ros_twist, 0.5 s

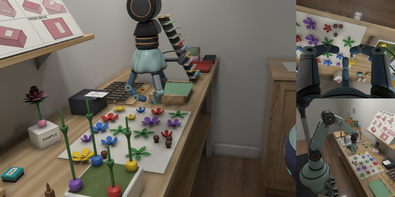R 429 36 967, 0 -1 -100, 31 95 0, 28, tips 0 -26 133, 18 10 133, -18 10 133. Base. Camera 191 677 1236, 34 -87 -36, -94 -33 -7

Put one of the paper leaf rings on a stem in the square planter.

twist: {linear: {x: 0.037, y: 0.029, z: -0.104}, angular: {x: 0.01, y: 0.00, z: -0.18}}
gripper: {position: 0.019}
thumb: {thumb_x: 0.000, thumb_y: 0.005, thumb_z: -0.002}
index: {index_x: -0.002, index_y: -0.001, index_z: -0.002}
middle: {middle_x: 0.002, middle_y: -0.001, middle_z: -0.002}
cmd_vel: {linear: {x: 0.000, y: 0.000}, angular: {z: 0.000}}
